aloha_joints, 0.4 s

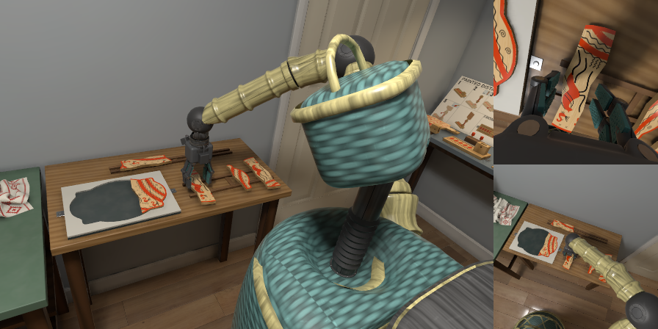R joints 134 17 37 103 -48 -53 50, 728 -55 825, 1 0 -100, 1 -100 0, 64. Torso joints 444. Base. Camera -161 361 1516, 70 -49 -53, -50 -85 12
[2.337, 0.292, 0.646, 1.797, -0.831, -0.932, 0.880, 0.57, 0.444, 0.000, 0.000, 0.000]

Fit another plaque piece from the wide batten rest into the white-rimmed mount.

[2.326, 0.285, 0.637, 1.798, -0.836, -0.914, 0.883, 0.57, 0.444, 0.000, 0.000, 0.000]
